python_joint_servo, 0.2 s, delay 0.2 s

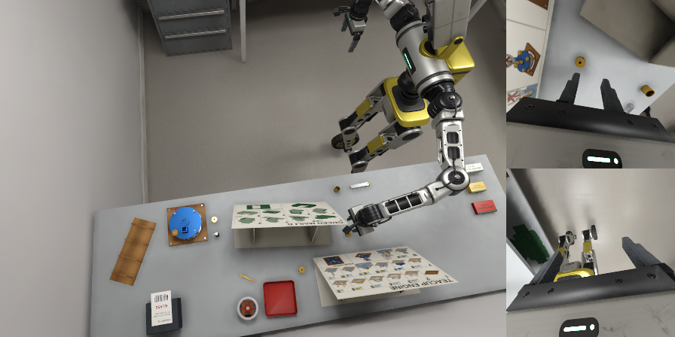R joints 114 59 -82 130 119 -103 76, 290 -200 330, 0 0 -100, -1 -100 0, 110. L joints 83 78 -100 71 95 -74 2, 403 563 90, 0 -1 -100, 17 -98 1, 40. Torso joints 456. Base. Camera 870 724 1329, -7 -36 -93, -99 16 2
right.servo_j([1.996, 1.022, -1.423, 2.271, 2.081, -1.803, 1.331])
right.gripper.move(0.110)
left.servo_j([1.457, 1.359, -1.745, 1.237, 1.653, -1.297, 0.041])
left.gripper.move(0.040)
torso.move(0.456)
base.move(0.000, 0.000, 0.000)

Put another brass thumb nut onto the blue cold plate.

right.servo_j([1.995, 1.023, -1.424, 2.272, 2.080, -1.802, 1.332])
left.servo_j([1.377, 1.275, -1.839, 1.036, 1.767, -1.153, 0.046])
